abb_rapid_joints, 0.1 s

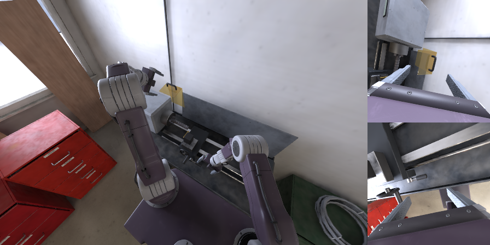R joints -33 70 98 73 15 -36, 359 88 944, -3 28 -96, -4 -96 -28, 110. L joints 55 20 92 53 44 5, 469 526 1392, 75 11 -65, 66 0 76, 110. Torso joints 900. Camera 6 44 1808, 54 35 -76, 54 -84 0
T_ROB_R: MoveAbsJ [-33.4,69.9,97.9,73.3,15.0,-36.1], vmax, fine, tool0;
T_ROB_R: g_MoveTo 109.7;
T_ROB_L: MoveAbsJ [55.4,19.7,91.9,53.3,44.0,5.4], vmax, fine, tool0;
T_ROB_L: g_MoveTo 110.0;
Set_torso [899.5];

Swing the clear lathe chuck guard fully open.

T_ROB_R: MoveAbsJ [-33.4,69.9,98.0,73.4,15.0,-36.2], vmax, fine, tool0;
T_ROB_L: MoveAbsJ [55.6,19.6,91.7,52.6,44.4,5.9], vmax, fine, tool0;
